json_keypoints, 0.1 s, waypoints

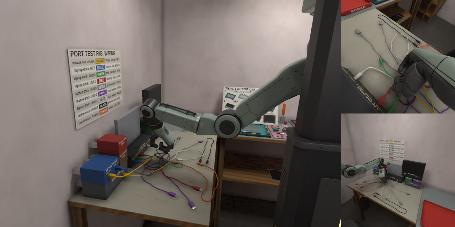R 259 617 61, 19 42 -89, 30 -88 -35, 7, tips 22 38 129, 24 75 130, 8 52 90, -13 48 80. Base. Camera -743 310 545, 94 23 -27, 24 -97 1
{"arm": {"points": [236.1, 566.4, 167.0, 255.0, 628.8, 65.4, 263.1, 605.0, 55.9], "thumb": [22.2, 37.8, 128.8], "index": [23.6, 75.3, 130.5], "middle": [8.1, 52.3, 89.6], "ring": [-13.3, 48.3, 79.7]}, "base": [0.0, 0.0, 0.000]}

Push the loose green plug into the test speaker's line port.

{"arm": {"points": [264.6, 564.9, 161.3, 285.9, 626.1, 59.5, 291.3, 601.8, 49.5], "thumb": [22.1, 37.0, 129.3], "index": [23.8, 75.4, 130.6], "middle": [8.0, 52.1, 89.4], "ring": [-13.3, 47.9, 79.3]}}
